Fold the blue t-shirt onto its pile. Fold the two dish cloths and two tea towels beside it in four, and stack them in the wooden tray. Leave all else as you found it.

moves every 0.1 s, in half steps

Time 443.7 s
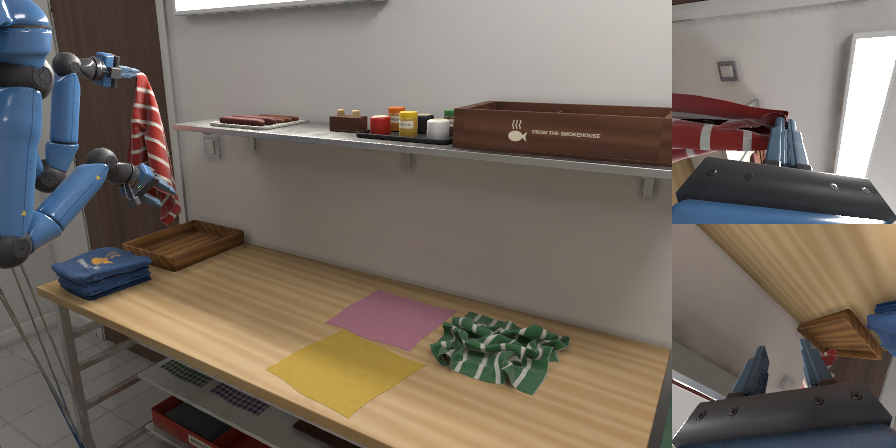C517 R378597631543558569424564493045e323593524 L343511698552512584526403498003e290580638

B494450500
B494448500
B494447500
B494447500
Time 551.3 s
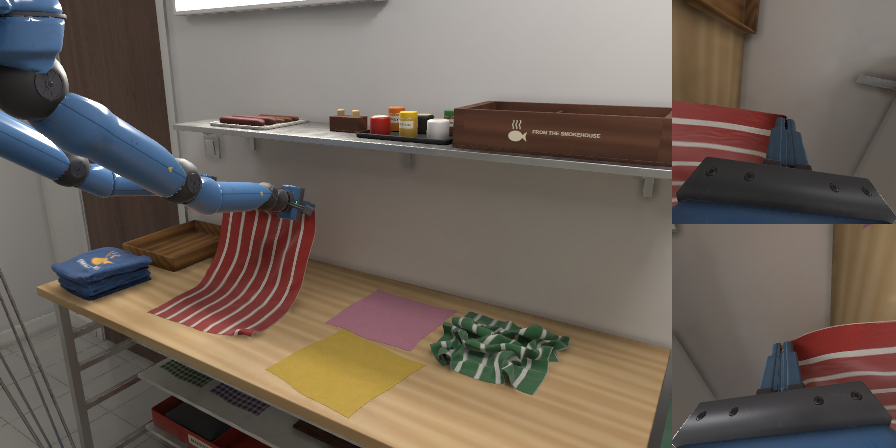C517 R479610648549537579482593468002e415562535 L407610693549536579520407530002e332563586

hold
hold
hold
hold
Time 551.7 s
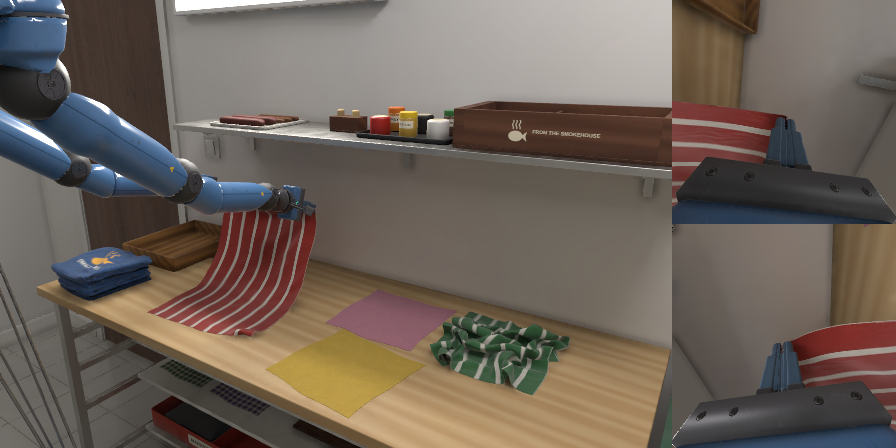C517 R480610648549537579482593468002e415562535 L407610693549537579520407531002e332563586

B502500500
B507500500
B514500500
B520500500
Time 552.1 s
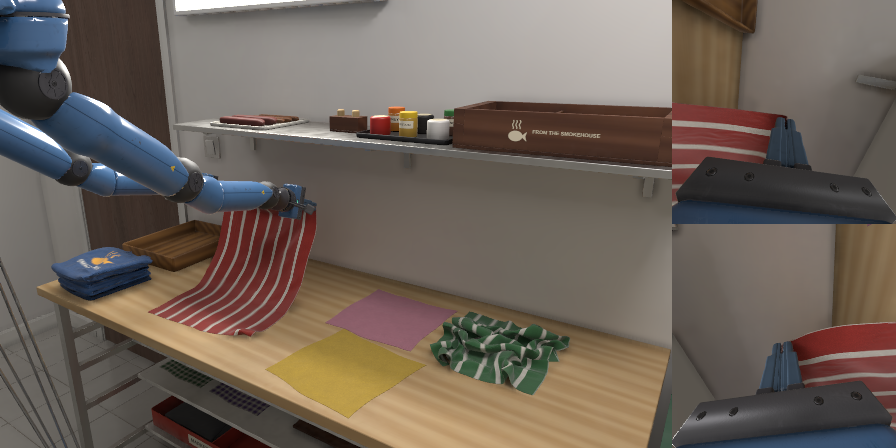C517 R481609650549536579482593468002e417562538 L408609695549536579520407530002e334563588

B522501500
B521501500
B518500500
B513500500
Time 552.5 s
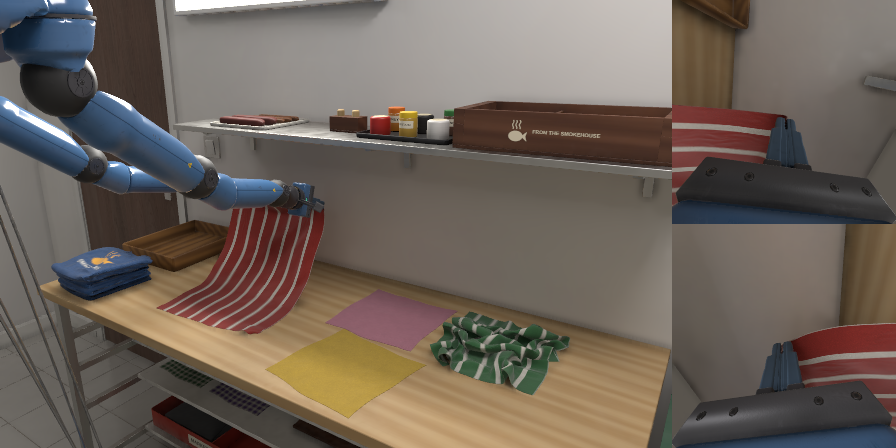C517 R486611660549537579482593468002e422562546 L414611704549537579520407531002e339563597

B507500500
hold
hold
hold
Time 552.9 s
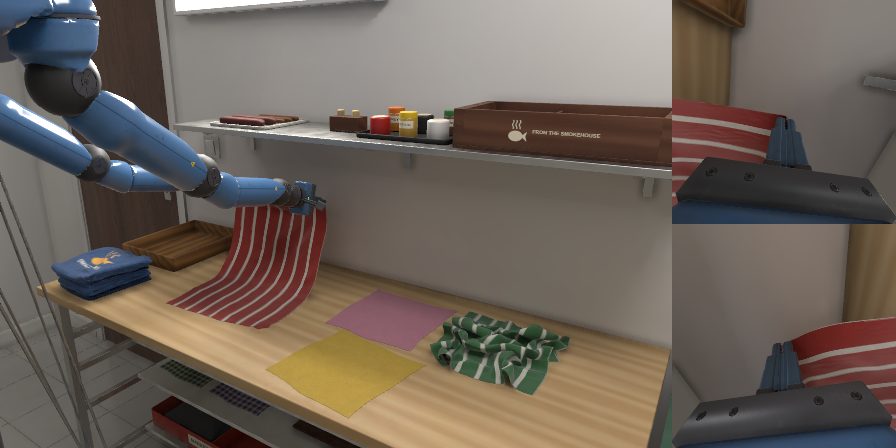C517 R487610660549537579482593468002e422562547 L414610705549537579520407531002e340563598

hold
hold
hold
hold
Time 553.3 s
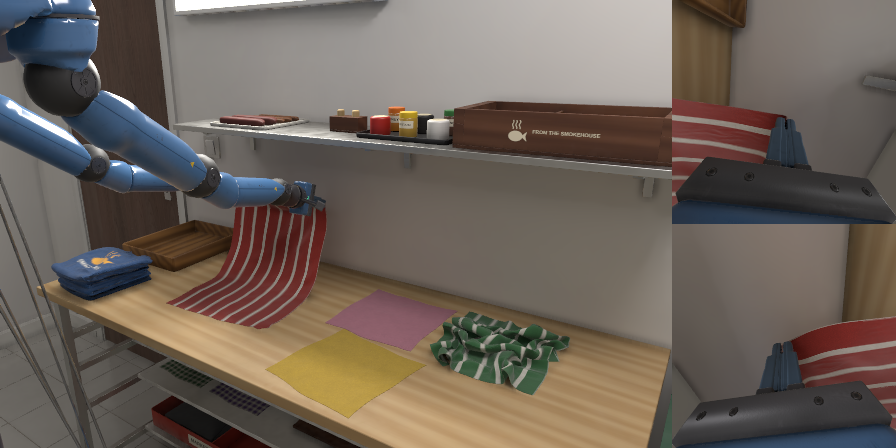C517 R487610660549537579482593468002e422562547 L414610705549537579520407531002e340563598

hold
hold
hold
hold
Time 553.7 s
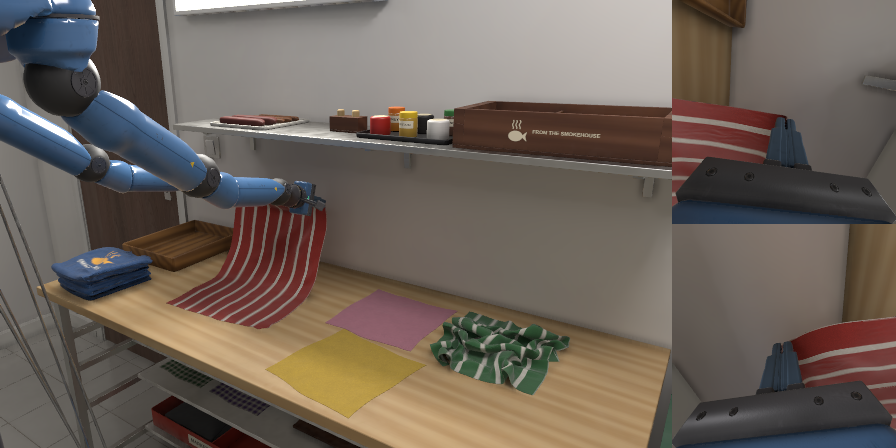C517 R487610660549537579482593468002e422562547 L414610705549537579520407531002e340563598

hold
hold
hold
hold
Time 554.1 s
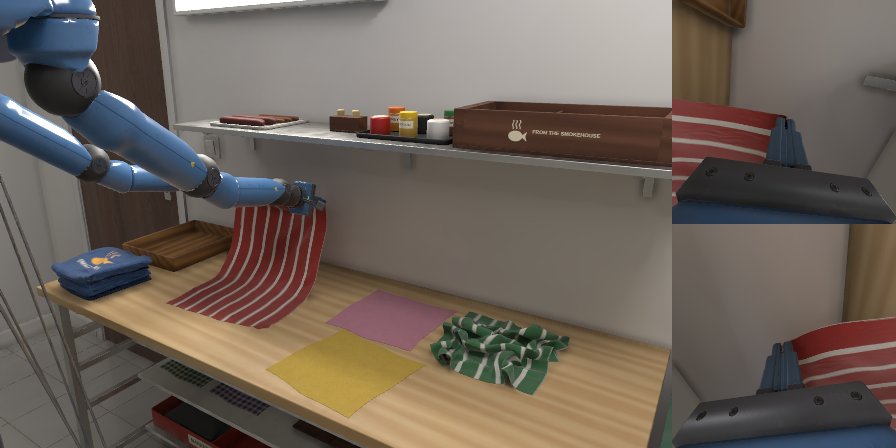C517 R487610660549537579482593468002e422562547 L414610705549537579520407531002e340563598

hold
hold
hold
hold
hold
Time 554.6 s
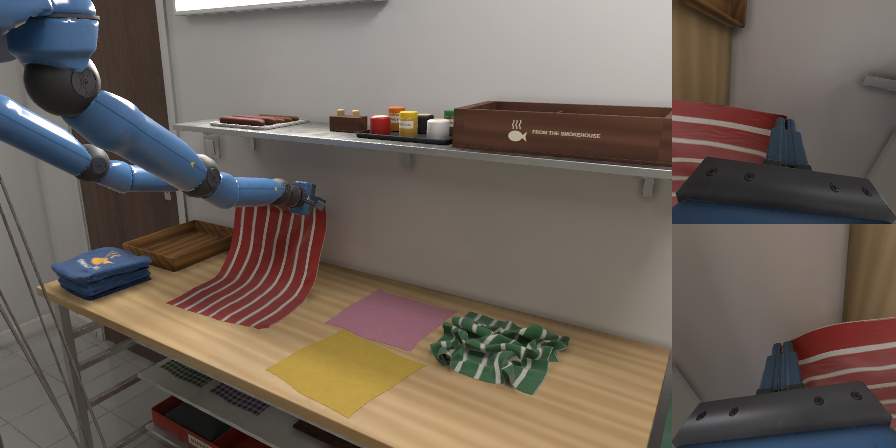C517 R487610660549537579482593468002e422562547 L414610705549537579520407531002e340563598

R496500493 L496500493
R493502486 L493502486
R488506477 L488506477
R484506470 L484506470
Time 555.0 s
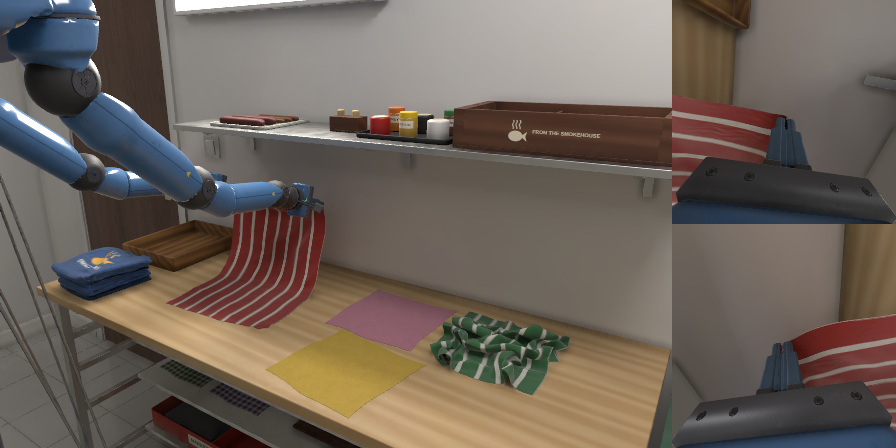C517 R485611657549537579482593468002e420567543 L412611702549537579520407531002e337568594

R481512463 L480512461
R480516456 L476518458
R479522455 L476522458
R478526457500500500500 L476526458
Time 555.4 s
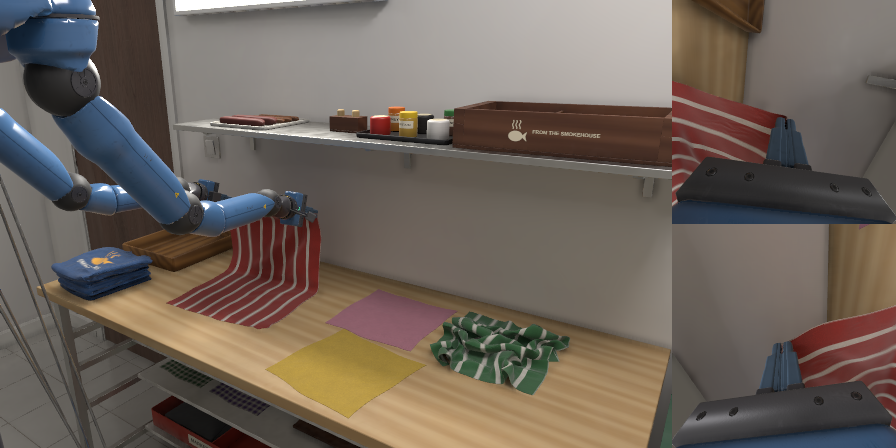C517 R480616647549537579482593468002e415578533 L407616692549537579520407531002e331579585

R479532459496500502500 L476532458496500502500
R479538459495500503500 L476538458493500504500
R478544457493500504500 L477544460493500504500
R476548458493500504500 L477550460493500504500
